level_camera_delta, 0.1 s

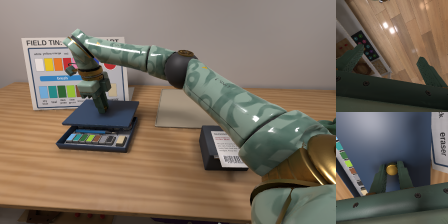R -242 300 417, -1 100 0, 7 0 100, 23. L -340 262 -187, 2 100 -2, -69 0 -72, 110. Base. Head -46 37. Camera 368, 0 61 79, 100 0 0

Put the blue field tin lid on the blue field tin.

R500501495500500500477 L500500500 B500500500
